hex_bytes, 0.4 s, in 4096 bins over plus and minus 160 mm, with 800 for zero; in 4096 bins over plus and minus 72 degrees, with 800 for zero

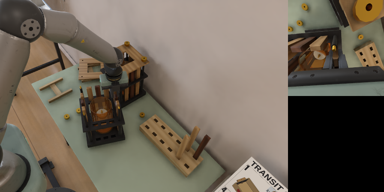R -82 772 618, -1 100 3, 96 0 26, 11. Base. Camera 985, 5 78 62, 100 -6 0

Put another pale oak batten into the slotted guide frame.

7FB7FF80D800800800CCB800800800
